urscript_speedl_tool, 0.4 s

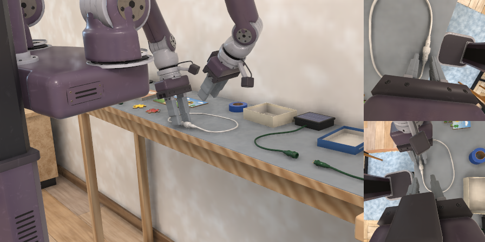R 54 303 1256, -43 78 45, 72 -1 69, 32. L -25 394 1321, 19 96 -21, -71 -2 -70, 30. Base. Camera 413, -2 29 96, 100 6 0

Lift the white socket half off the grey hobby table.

speedl(in_tool([0.000, 0.000, 0.000, 0.00, 0.00, 0.00]), a=5) # right
rq_move(168) # right
speedl(in_tool([-0.002, 0.001, 0.011, 0.00, -0.02, 0.02]), a=5) # left
rq_move(175) # left
set_base([0.000, 0.000, 0.000])
